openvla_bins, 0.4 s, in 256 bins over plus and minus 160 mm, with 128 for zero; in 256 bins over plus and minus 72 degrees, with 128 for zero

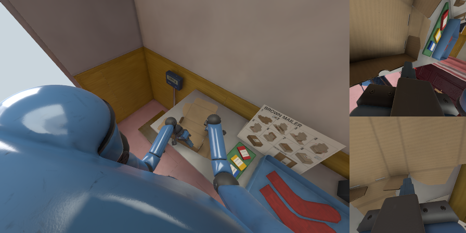R 262 90 877, 17 30 94, 49 -85 18, 0. L 113 197 809, 62 71 35, 59 -11 -80, 0. Base. Camera 857, 0 -57 -82

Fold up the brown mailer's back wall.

105 157 108 128 128 128 0 128 128 128 128 128 128 0 128 128 128
